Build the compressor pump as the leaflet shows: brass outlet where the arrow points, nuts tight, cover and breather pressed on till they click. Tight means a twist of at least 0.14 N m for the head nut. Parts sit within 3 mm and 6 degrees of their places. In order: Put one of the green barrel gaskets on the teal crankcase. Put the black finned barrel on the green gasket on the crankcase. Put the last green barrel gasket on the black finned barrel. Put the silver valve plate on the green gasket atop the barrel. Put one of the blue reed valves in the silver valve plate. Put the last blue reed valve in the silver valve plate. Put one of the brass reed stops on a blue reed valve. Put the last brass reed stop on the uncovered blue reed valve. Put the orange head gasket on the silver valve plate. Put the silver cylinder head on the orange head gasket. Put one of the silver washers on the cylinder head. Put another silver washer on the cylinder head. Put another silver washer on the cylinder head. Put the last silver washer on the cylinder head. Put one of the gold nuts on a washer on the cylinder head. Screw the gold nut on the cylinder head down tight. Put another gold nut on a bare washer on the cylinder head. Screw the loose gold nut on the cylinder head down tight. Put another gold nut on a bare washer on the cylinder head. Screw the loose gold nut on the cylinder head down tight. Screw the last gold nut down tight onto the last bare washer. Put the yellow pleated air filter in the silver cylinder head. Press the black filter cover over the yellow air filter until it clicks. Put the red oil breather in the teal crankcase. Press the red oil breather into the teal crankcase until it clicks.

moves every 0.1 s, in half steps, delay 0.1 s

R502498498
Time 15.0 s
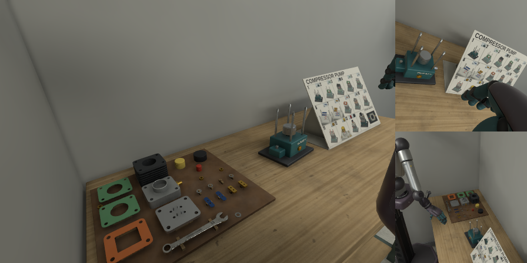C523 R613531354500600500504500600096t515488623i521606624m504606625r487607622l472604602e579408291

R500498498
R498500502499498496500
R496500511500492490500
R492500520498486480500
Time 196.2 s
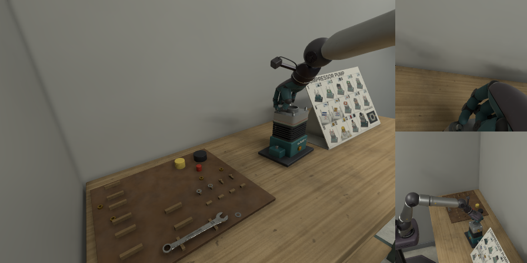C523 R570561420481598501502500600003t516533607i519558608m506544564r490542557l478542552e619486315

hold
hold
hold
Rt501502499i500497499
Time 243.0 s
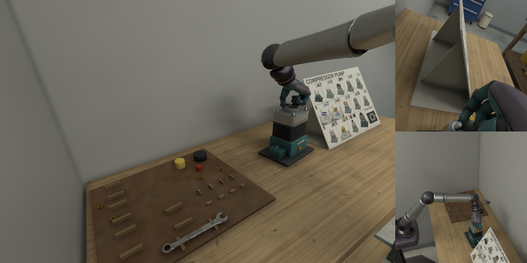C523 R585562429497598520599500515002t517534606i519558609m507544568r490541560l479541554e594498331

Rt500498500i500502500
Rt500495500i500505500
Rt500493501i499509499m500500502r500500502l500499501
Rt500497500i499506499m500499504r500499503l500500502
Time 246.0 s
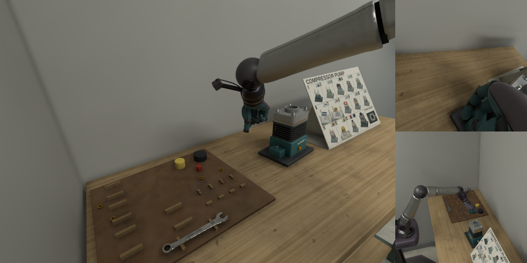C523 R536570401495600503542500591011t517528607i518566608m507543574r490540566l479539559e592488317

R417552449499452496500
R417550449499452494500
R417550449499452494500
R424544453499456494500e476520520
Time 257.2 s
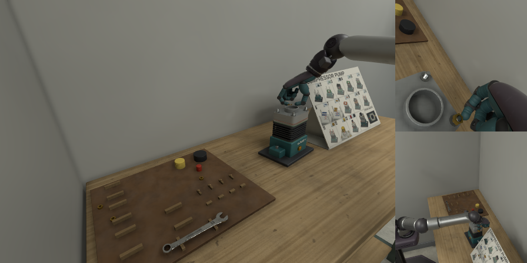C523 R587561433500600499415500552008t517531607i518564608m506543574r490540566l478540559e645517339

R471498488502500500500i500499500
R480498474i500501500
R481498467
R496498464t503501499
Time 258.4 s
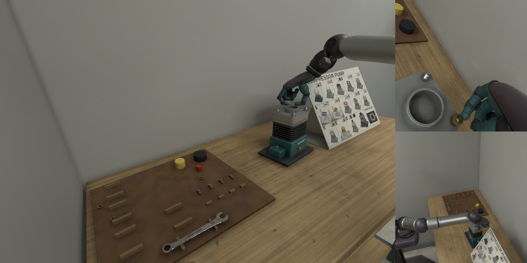C523 R587561433500600500415500552008t517531606i518564608m506543574r490540566l479539560e645517339

R471498488i500499499e493500504
R480496474
R481498467t502501500i500501500
R497498466t504501500
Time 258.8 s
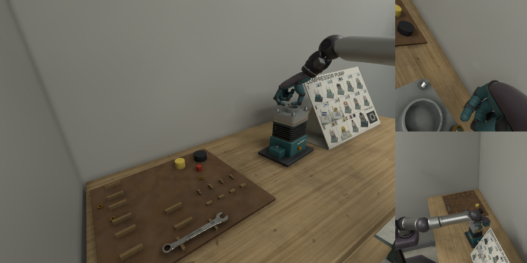C523 R584561432500600500415500552008t515530607i518563607m506543574r490540566l479539560e643517340

R517498466t504502499
R531498485
R530496506t500501499
R521498520t499500500
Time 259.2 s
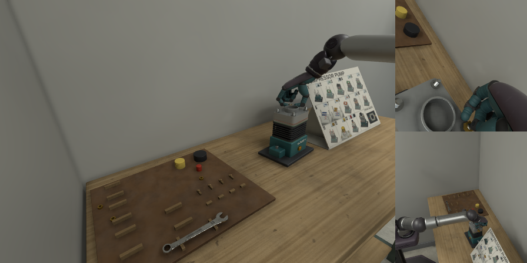C523 R586561428500600500415500552008t519531606i518564608m506543574r490540566l479539560e647515336

R518500527i500498500
R503500530
R477500528i500496499
R466500512
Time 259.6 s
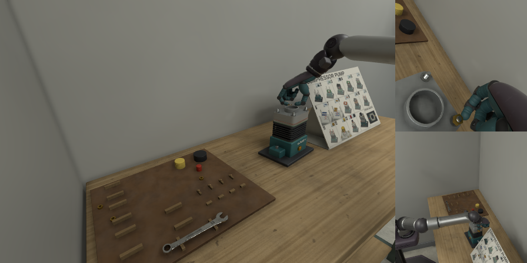C523 R587561434500600500415500552007t518531606i518563608m506543574r490540566l479539560e644518340

R471498490i500499500
R480498474
R481498467
R496498464i500500499
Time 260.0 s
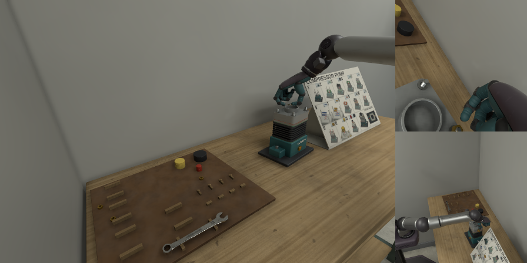C523 R584561433500600500415500552008t515529607i518563608m506543574r490540566l479539560e643517340

R517498466t503502499
R531496485t502502498e526500486
R530498506t501501499
R521500520t499500500i500500501
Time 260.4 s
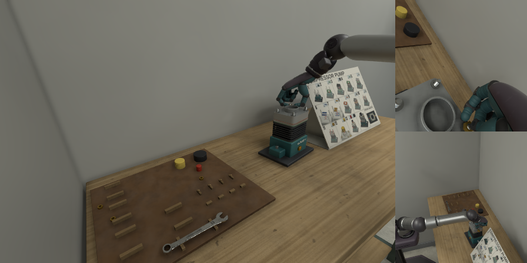C523 R586561428500600500415500552007t518531606i518564607m506543574r490540566l479539560e647515336

R520500526
R503500530
R478500529i500497499
R466498512i499497498
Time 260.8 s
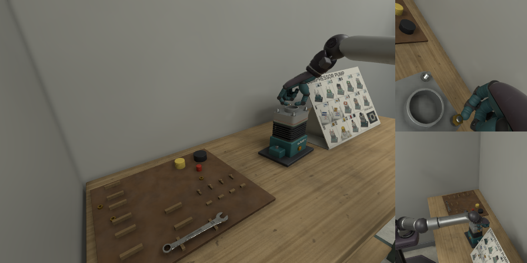C523 R587561433500600500415500552008t517531606i518564609m506543574r490540566l479539560e646517339

R471498490i499499499
R480498474
R481498467
R496498464t504501499
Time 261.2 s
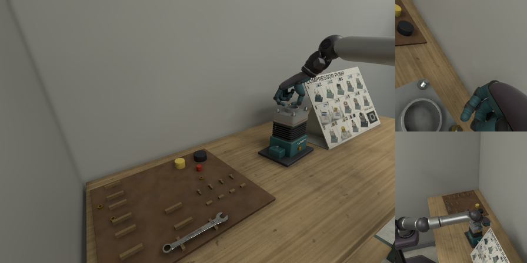C523 R584561433500600500415500552008t514530607i518563608m506543574r490540566l479539560e643517340

R517498466
R529498483t503502498
R530498506t500501500
R521498520
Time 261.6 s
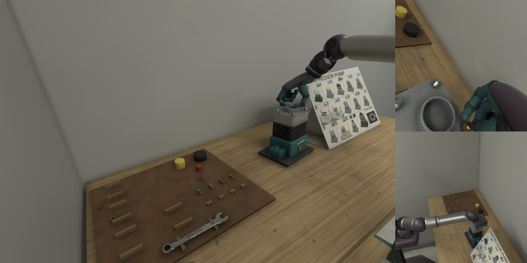C523 R585561428500600500415500552007t519531606i518564608m506543574r490540566l479539560e647515336

R521500528t499500501i500499500
R503500530
R477498528
R465498510i501497499
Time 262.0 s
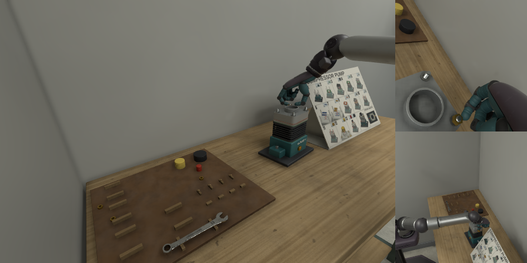C523 R587561433500600500415500552008t518531607i518564608m506543574r490540566l479539560e645517339

R471498490i500499500e495500503
R480498474
R481498467
R496498464t503502499
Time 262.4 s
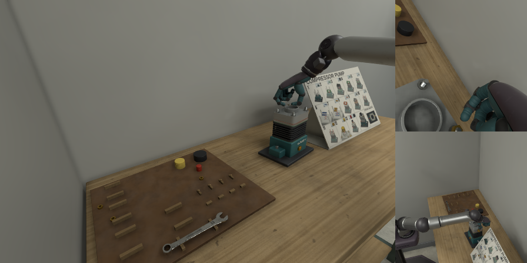C523 R584562433500600500415500552009t515529608i518563608m506543574r490540566l479539560e643517340

R519498465t503503498
R531498485
R530498506t500500499
R521498520
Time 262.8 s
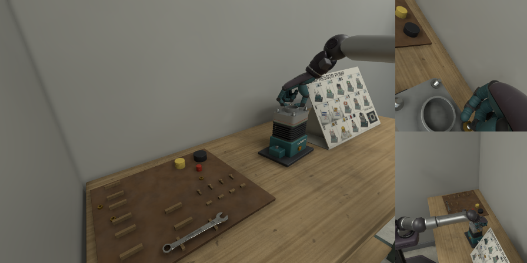C523 R586561428500600500415500552007t518531606i518564609m506543574r490540566l479539560e647515336

R521500528t499499501i500499499
R501500531i500498499
R477500528
R465498510i500497499
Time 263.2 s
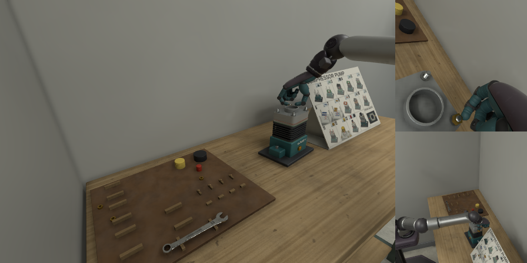C523 R587561433500600500415500552008t517530607i518564608m506543574r490540566l479539560e645517339

R473498490i500499500
R488498482
Rt502502499
hold
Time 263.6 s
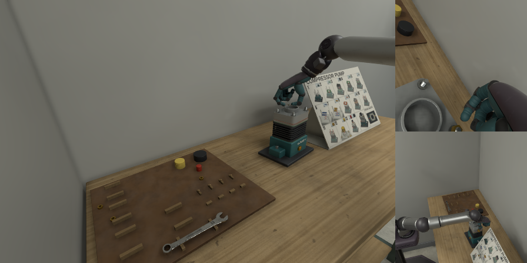C523 R584561433500600500415500552009t515529607i518563608m506543574r490540566l479539560e643517340

hold
Rt504503499
R490498492t504503498
R482498485t504503498
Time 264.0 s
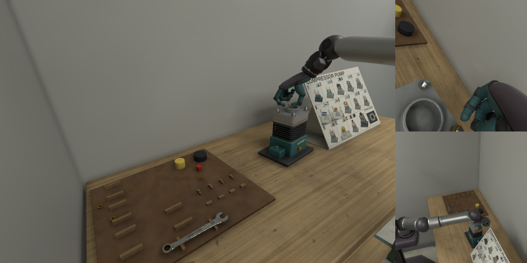C523 R584562433500600500415500552009t516529607i518563608m506543574r490540566l479539560e643517340

R483498477t504504498
R501496469
R524498470
R535498490t499502499
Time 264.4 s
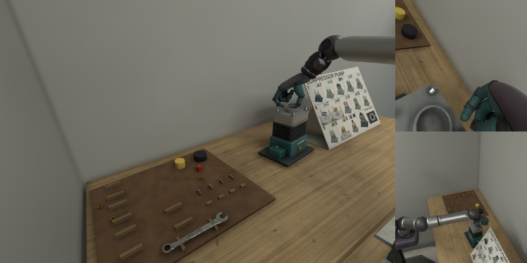C523 R582562429500600500414500552006t520532606i518563608m506543574r490540566l479539560e644516338

R528498508t498499501
R521498522t498498501e496522519
R518500527i500498499
R494500530
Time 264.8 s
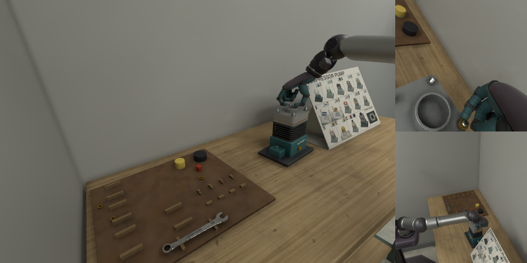C523 R587561430500600500414500552008t518532606i517565609m506543574r490540566l479539560e646516337

R473500524i500496498
R464498506i500498499
R472498486
R477498472
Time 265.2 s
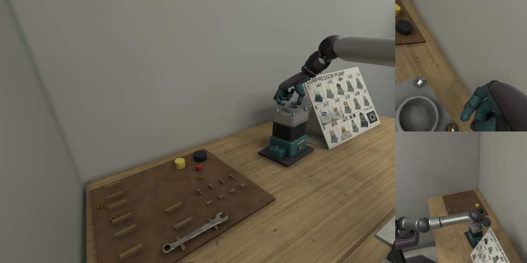C523 R584562434500600500415500552008t517530607i518563608m506543574r490540566l479539560e643519341

R482498467
R502498463
R522498469t503503498
R532498489t501502499
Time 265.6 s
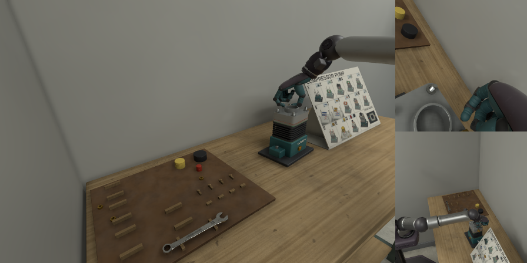C523 R583562429500600500415500552008t518530607i518563608m506543574r490540566l479539560e645516338

R527496510
R519498522t499500500
R519500529
R498500529
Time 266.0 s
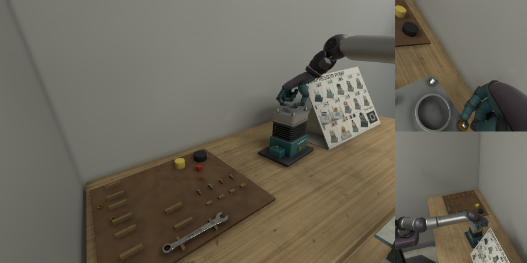C523 R586561431500600500414500552008t518531606i517565608m506543574r490540566l479539560e646516337

R473500524
R464498506
R472498486
R477498472t501500500
